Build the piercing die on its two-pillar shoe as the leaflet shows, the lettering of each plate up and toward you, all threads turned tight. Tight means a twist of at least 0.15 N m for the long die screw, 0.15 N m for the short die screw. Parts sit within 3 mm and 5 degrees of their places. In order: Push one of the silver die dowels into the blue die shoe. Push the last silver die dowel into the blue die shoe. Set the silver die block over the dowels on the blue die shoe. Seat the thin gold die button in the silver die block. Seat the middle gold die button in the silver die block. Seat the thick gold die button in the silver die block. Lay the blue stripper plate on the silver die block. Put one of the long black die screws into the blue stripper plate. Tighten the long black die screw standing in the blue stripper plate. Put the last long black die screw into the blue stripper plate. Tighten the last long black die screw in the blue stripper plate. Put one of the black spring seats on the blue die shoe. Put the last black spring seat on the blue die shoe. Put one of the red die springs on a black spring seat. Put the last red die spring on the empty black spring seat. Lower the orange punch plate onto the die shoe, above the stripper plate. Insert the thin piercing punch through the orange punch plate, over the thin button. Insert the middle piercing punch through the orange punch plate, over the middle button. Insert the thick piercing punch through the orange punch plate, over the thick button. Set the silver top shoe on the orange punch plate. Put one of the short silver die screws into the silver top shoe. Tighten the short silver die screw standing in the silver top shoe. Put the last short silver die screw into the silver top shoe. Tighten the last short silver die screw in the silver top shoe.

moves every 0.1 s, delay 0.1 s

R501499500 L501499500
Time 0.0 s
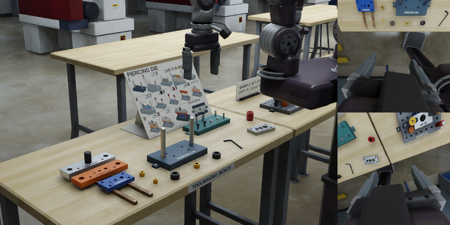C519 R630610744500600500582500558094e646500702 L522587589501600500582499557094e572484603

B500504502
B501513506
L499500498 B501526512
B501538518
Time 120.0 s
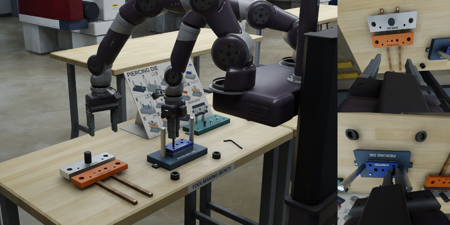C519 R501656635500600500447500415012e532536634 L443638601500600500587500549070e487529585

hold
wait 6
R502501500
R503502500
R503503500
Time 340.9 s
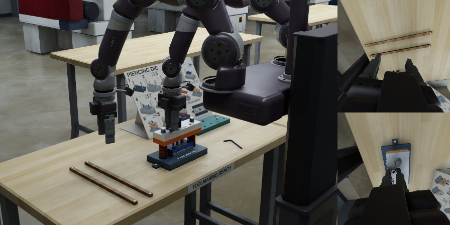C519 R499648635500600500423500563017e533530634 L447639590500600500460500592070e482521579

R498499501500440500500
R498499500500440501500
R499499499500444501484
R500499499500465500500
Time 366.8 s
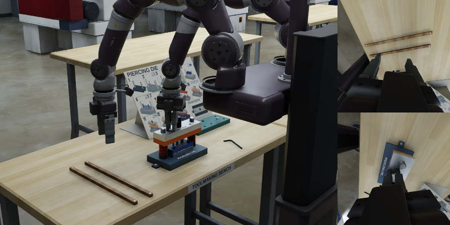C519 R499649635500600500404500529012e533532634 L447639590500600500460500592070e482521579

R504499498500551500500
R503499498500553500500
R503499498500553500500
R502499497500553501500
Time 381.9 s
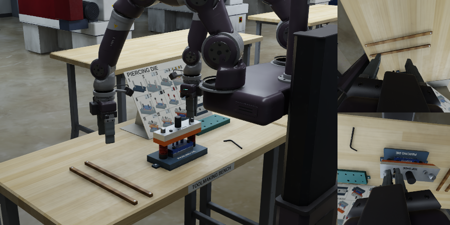C519 R518642652501600502451502413012e543520645 L447639590500600500460500592070e482521579

R501503500500500500500
R501503500
hold
hold
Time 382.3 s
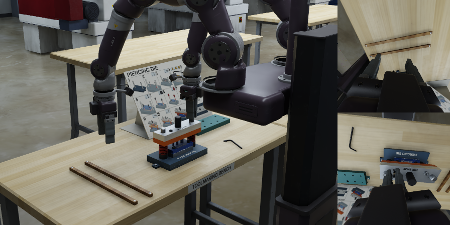C519 R518643652501600502452502413012e542521645 L447639590500600500460500592070e482521579

hold
R502505500
R502511500
R501511500
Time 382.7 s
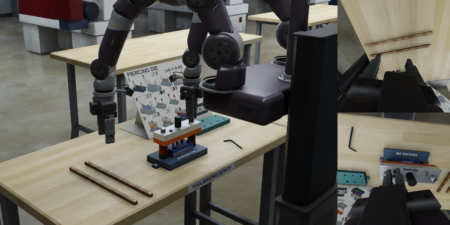C519 R518644652501600502452502413012e542522645 L447639590500600500460500592070e482521579

R501507500
R501503500
R501501500
hold
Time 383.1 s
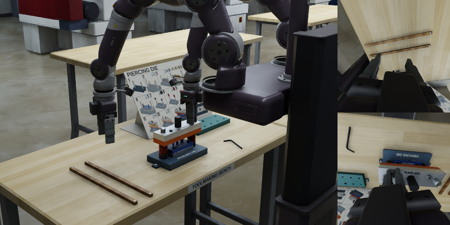C519 R518648652501600502451503413012e541525645 L447639590500600500460500592070e482521579

hold
R500501499499522501500
R499501498498545502500
R498501498499554502500
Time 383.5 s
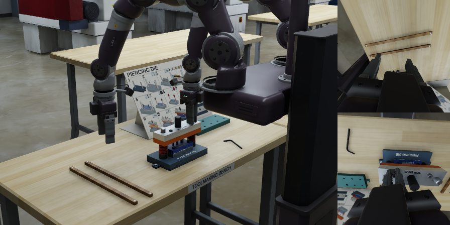C519 R518648651501600502441502419012e541525645 L447639590500600500460500592070e482522579

R498501499500555501500
R498501499500555501500
R498501500500555501500
R498501501500555501500
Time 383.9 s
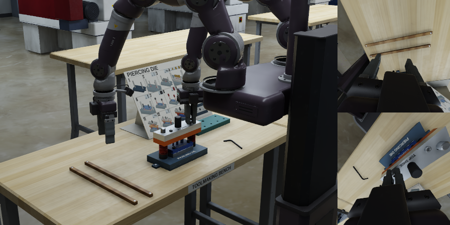C519 R517648651500600500401500486012e540526645 L447639590500600500460500592070e482522579

R499501501500555500500
R499501502500555500500
R500501502500555501500
R500501502500555501500
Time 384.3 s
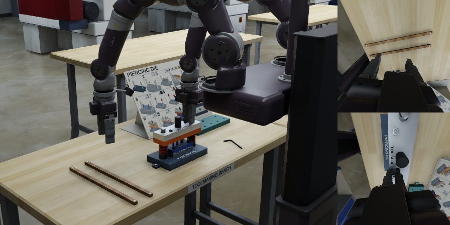C519 R515648651500600500422500563012e540526645 L447639590500600500460500592070e482521579

R501501503500555500500
R502501503500555500500
R502501502500555500500
R503501502500555500500
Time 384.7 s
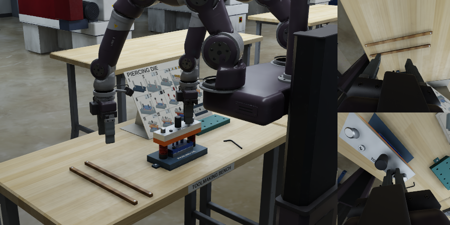C519 R515648652500600500492500600012e540526646 L447639590500600500460500592070e482521579

R503501502500551500510
R503501501500533500505
hold
hold
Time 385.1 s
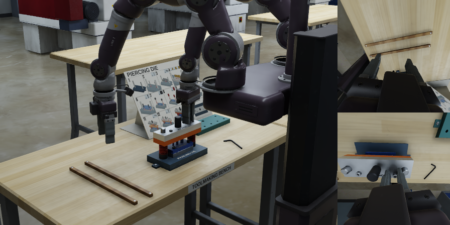C519 R515648653500600500556500583017e540526647 L447639590500600500460500592070e482521579

R502499500500497500500
R501499499500478500500
R500499498500457500500
R500499497500447500500
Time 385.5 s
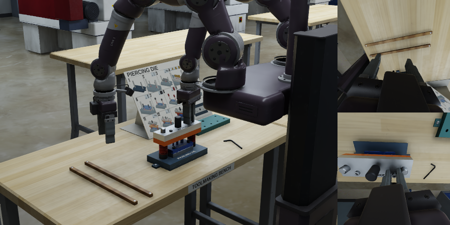C519 R515649653500600500546500589017e540527647 L447638590500600500460500592070e482521579

R501499497500446500500
R502499497500445500500
R503499498500445500500
R503499498500446500500
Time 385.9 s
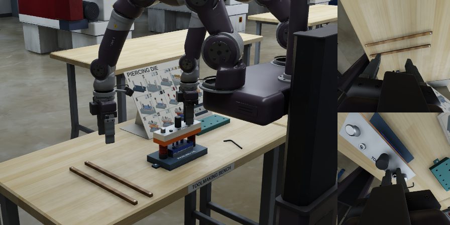C519 R515648652500600500468500595017e540526646 L447639590500600500460500592070e482521579

R503499498500446500500
R504499498500445500500
R504499499500445500500
R504499500500445500500
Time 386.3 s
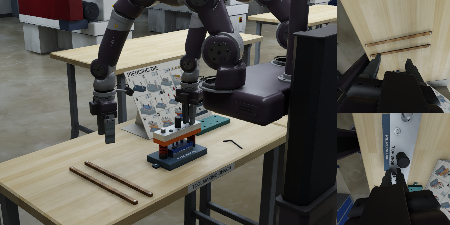C519 R516648651500600500409500542017e540526645 L447639590500600500460500592070e482521579

R504499500500446500500
R504499501500446500500
R504499501500446500500
R504499501499446500500
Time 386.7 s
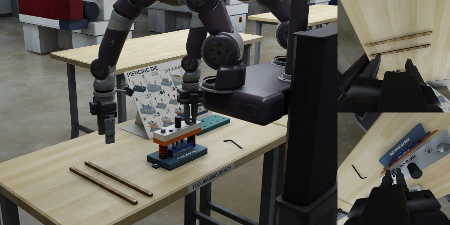C519 R517648651500600500407500463017e540525645 L447639590500600500460500592070e482521579

R504499502499449500483
R503500502500468500500
R502500501500488500500
R501500500
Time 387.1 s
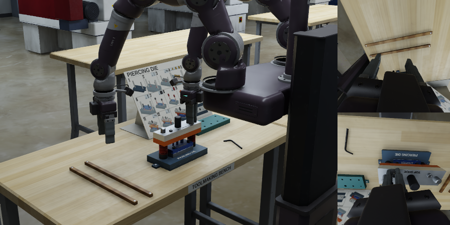C519 R518648651500600500451500413012e540525646 L447639590500600500460500592070e482521579

R501500500500504500500
R500500499500523500500
R500500498500543500500
R499500498501553500500
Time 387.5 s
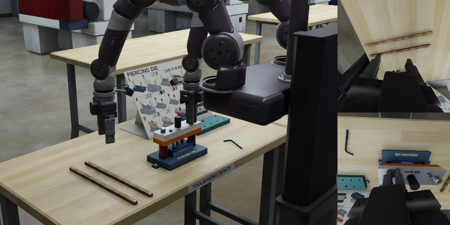C519 R518648651500600500441500420012e540525646 L447639590500600500460500592070e482521579

R499500499501554500500
R498500499500554501500
R498500500500555501500
R498500500500555500500
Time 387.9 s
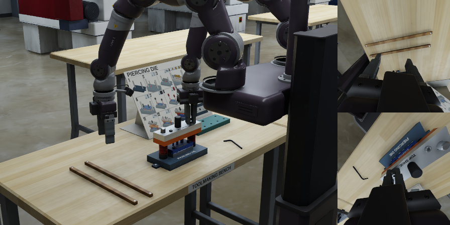C519 R517648651500600500401500486012e540525645 L447639590500600500460500592070e482521579

R499500501500554500500
R499500501500554501500
R499500502500554500500
R500500502500555500500
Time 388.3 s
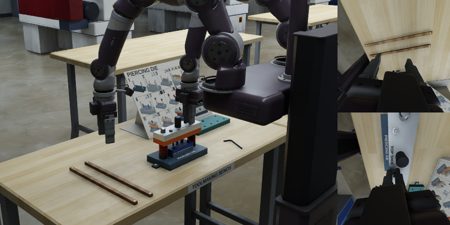C519 R515648651500600500422500563012e540526646 L447639590500600500460500592070e482521579

R500500503501555500500
R501500503501554500500
R502499503500554501500
R502499503500555501500
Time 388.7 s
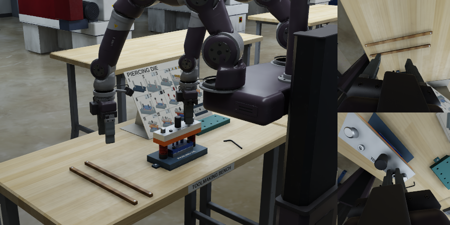C519 R515648652500600500492500600012e539526646 L447639590500600500460500592070e482521579

R503499502500551500510
R502499501500532500505
hold
R502499501
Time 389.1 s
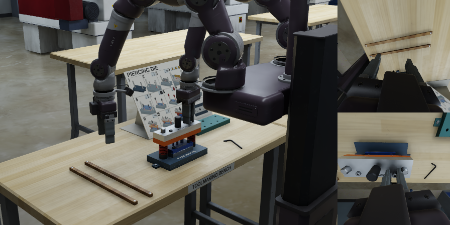C519 R515648653500600500556500583017e540526647 L447639590500600500460500592070e482521579

hold
hold
hold
R501499499500478500500
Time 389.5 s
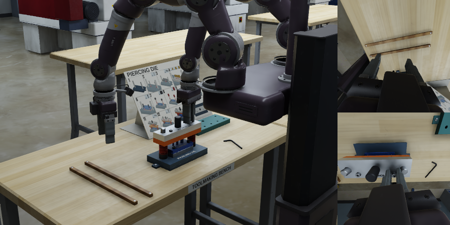C519 R515648653500600500557500582017e540526647 L447639590500600500460500592070e482521579

R501499498500455500500
R501499498500446500500
R501499497500446500500
R501500497500445500500
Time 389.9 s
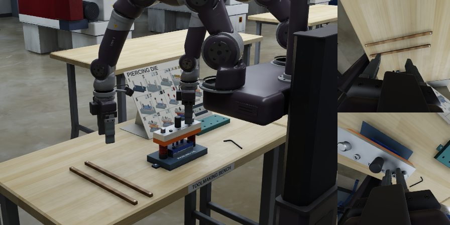C519 R515648652500600500498500600017e540526647 L447639590500600500460500592070e482521579

R502500498500445500500
R503499498500446500500
R504499498500446500500
R504499498500445500500
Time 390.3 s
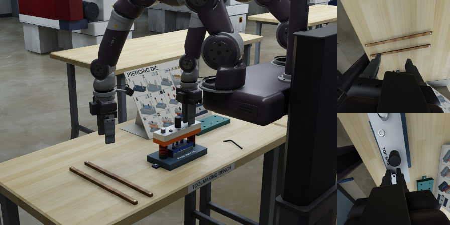C519 R515648651500600500426500568017e540526646 L447639590500600500460500592070e482521579

R504499499500445501500
R504499500500446501500
R504499500500446500500
R504500500500445500500
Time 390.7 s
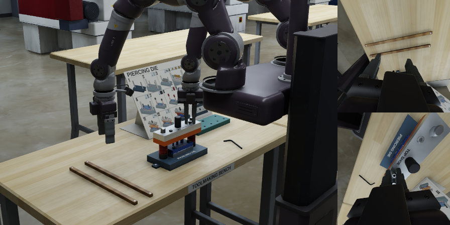C519 R517648651500600500400500493017e540526646 L447639590500600500460500592070e482521579

R504500501500445500500
R504499502500446500500
R503499502500450500483
R502499501500468500500
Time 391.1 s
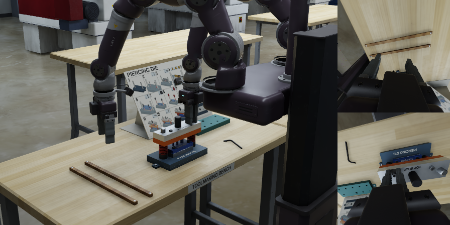C519 R518648651500600500436500423015e540525646 L447639590500600500460500592070e482521579

hold
hold
R501500500500504500500
R501500499500523500500
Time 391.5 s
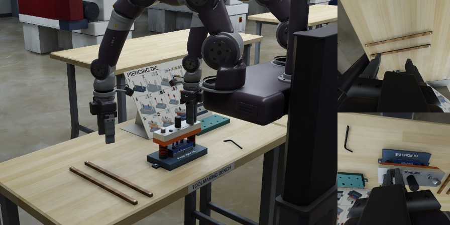C519 R518648652500600500452500413012e540525646 L447639590500600500460500592070e482521579

R500500498500543500500
R499500498500552500500
R499500499500554500500
R499500499500555500500
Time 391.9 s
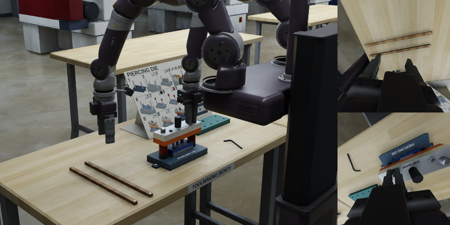C519 R517648651500600500410500457012e540525646 L447639590500600500460500592070e482521579

R499500500500555500500
R499500500500554500500
R499500501500554500500
R499500501500554500500
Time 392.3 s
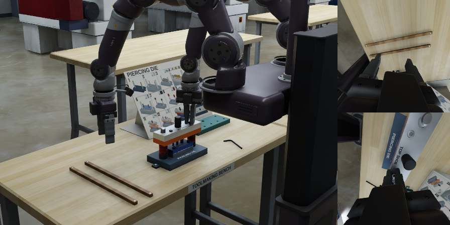C519 R516648651500600500407500536012e540526646 L447639590500600500460500592070e482521579

R499500502500555500500
R500500502500555500500
R500500503501554500500
R501500503500554500500
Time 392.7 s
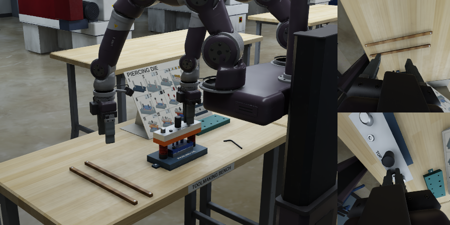C519 R515648652500600500462500593012e539526646 L447639590500600500460500592070e482521579

R501500503500555500500
R502500503501555500500
R502499503501550500510
R502499502500532500505
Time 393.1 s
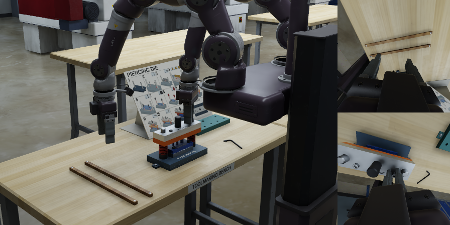C519 R515648653500600500541500591013e539526647 L447639590500600500460500592070e482521579

R502499501500508500500
R503500500500479500500
R502500498500457500500
R501499497500447500500
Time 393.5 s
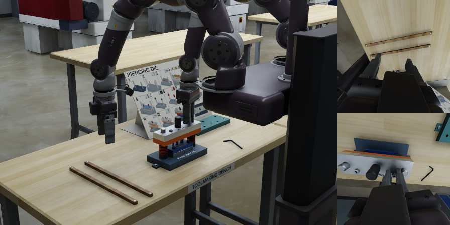C519 R515648653500600500538500593017e540526647 L447639590500600500460500592070e482521579

R501499497500445501500
R501499497500445501500
R502499497500446500500
R503499498500446500500
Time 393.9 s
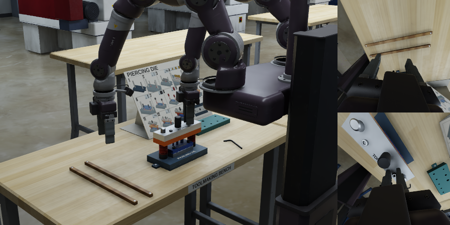C519 R515648652500600500459500591017e539526646 L447639590500600500460500592070e482521579

R503499498500445500500
R504499499500445500500
R504499499500446500500
R504500499500446500500
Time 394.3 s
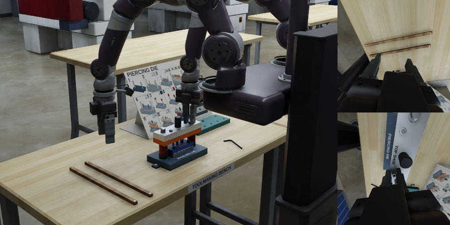C519 R516648651500600500405500532017e540526646 L447639590500600500460500592070e482521579

R504500500500445501500
R504499501500445501500
R504499501500446500500
R503499502500446500500
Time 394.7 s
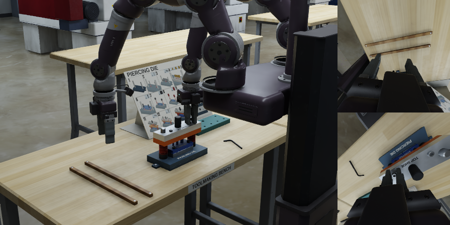C519 R517648651500600500411500454017e540526646 L447639590500600500460500592070e482521579

R503499502500449500484
R502499501500468500500
hold
R502499500500498500500
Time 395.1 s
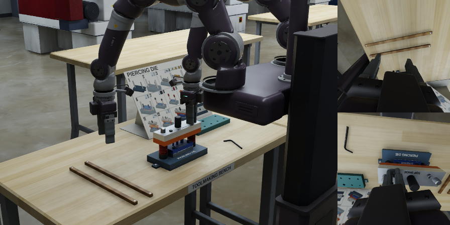C519 R518648652500600500452500412012e540525646 L447639590500600500460500592070e482521579

R501499500500504500500
R501499499500523500500
R500499498500543500500
R499499498500552500500
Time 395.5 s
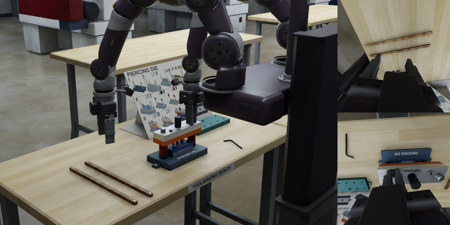C519 R517648651500600500433500425012e540525646 L447639590500600500460500592070e482521579

R499499499500554500500
R499500499500555500500
R499500500500555500500
R499499500500554500500
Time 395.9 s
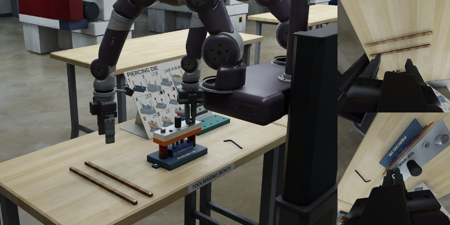C519 R516648651500600500400500497012e540526646 L447639590500600500460500592070e482521579

R499499501501554500500
R499499501501554500500
R499499502500554500500
R499499502500555501500
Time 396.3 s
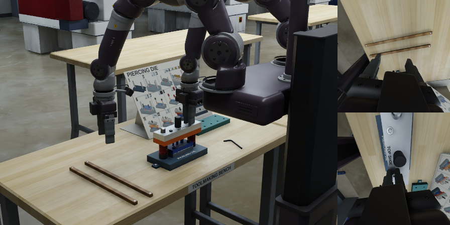C519 R515648651500600500429500570012e539526646 L447639590500600500460500592070e482521579

R500499503500555501500
R500499503500554500500
R501499503500554500500
R502499503500555500500
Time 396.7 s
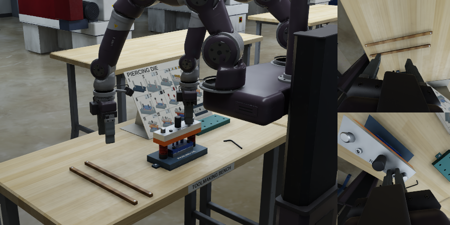C519 R515648652500600500502500600012e539526646 L447639590500600500460500592070e482521579

R502499503501551500510
R502499502501532500505
hold
R503499501500502500500
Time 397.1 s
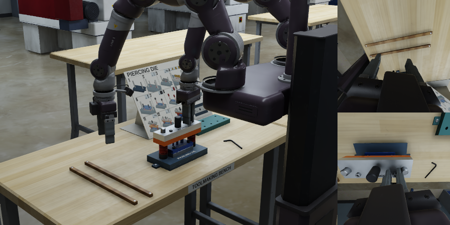C519 R515648653500600500557500582017e539526647 L447639590500600500460500592070e482521579

hold
hold
hold
R501500499500477500500
R501500498500454500500
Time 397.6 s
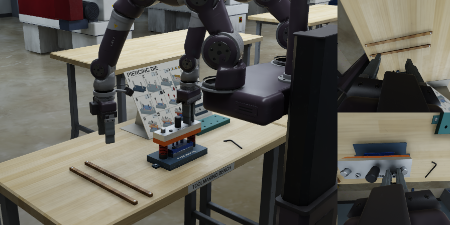C519 R515648653500600500558500582017e539526647 L447639590500600500460500592070e482521579

R501499498500446500500
R501499497500446500500
R501499497500446500500
R502499498500445500500
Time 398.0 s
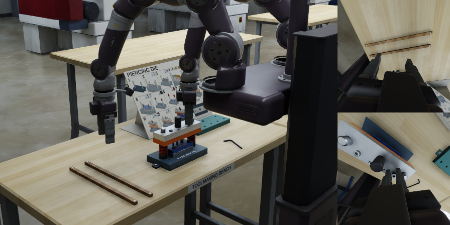C519 R515649652500600500488500599017e539526646 L447639590500600500460500592070e482521579

R503499498499445500500
R503499498499446500500
R504500498500446500500
R504499499500445501500
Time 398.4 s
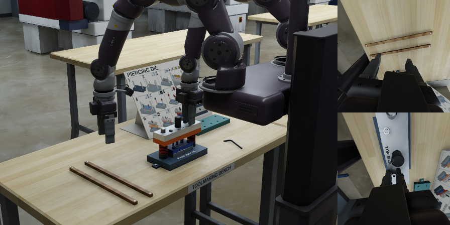C519 R516649651500600500420500560017e539526646 L447639590500600500460500592070e482521579

R504499499500445501500
R504499500500446500500
R504500501500446500500
R504500502500446500500
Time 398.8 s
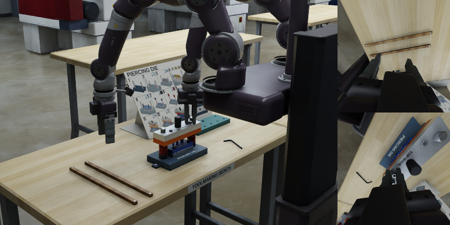C519 R517648651500600500402500483017e539526646 L447639590500600500460500592070e482521579

R504499502500445500500
R504499502500449500484
R503499501500468500500
hold
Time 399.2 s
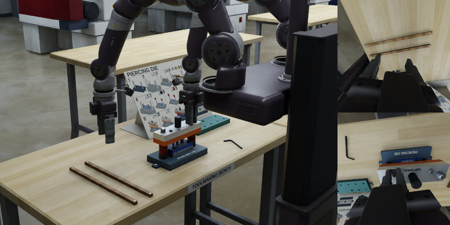C519 R518649652500600500444500417015e540525646 L447639590500600500460500592070e482521579

hold
R501499500500504500500
R501499499500522500500
R500499498500543500500
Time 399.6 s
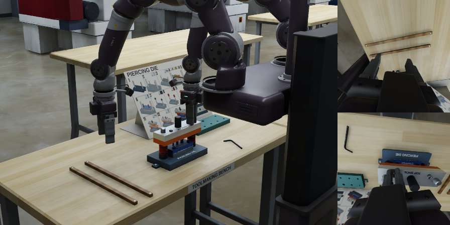C519 R518649652500600500450500413012e540525646 L447639590500600500460500592070e482521579

R499499498500553500500
R499499499500554500500
R499499499500554500500
R499499500500555500500
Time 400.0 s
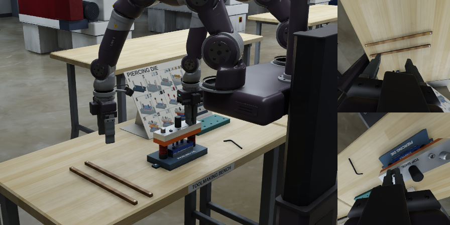C519 R517649651500600500406500467012e539526646 L447639590500600500460500592070e482521579

R499499500500555500500
R499499501501554500500
R499499502501554500500
R499499502500555500500
